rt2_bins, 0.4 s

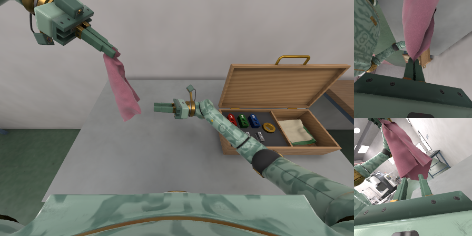R 438 83 228, -8 98 18, 87 16 -46, 30. L 452 178 439, -9 -74 -67, 99 -13 0, 2. Base. Head 0 54. Camera 123 0 592, 58 0 -81, 0 -100 0

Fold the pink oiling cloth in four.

0 127 135 138 148 170 140 179 128 128 138 129 128 119 255 128 128 128 128 128
